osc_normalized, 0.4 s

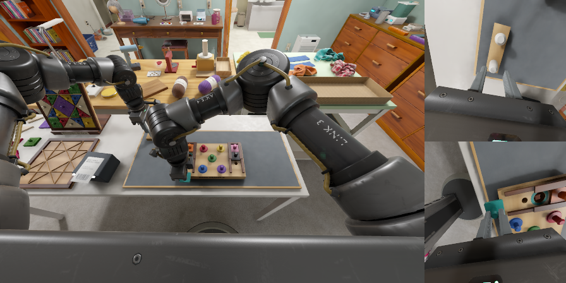R 357 115 95, 0 0 -100, 100 2 0, 16. L 600 328 102, 0 0 -100, -100 -1 0, 36. Base. Head 1 53. Camera 124 2 623, 60 1 -80, 2 -100 0

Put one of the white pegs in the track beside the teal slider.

[-0.004, 0.007, -0.017, 0.000, 0.000, -0.011, 0.84, 0.008, 0.012, -0.012, 0.000, 0.000, 0.000, 0.34, 0.000, 0.000, 0.000, 0.000, 0.000]
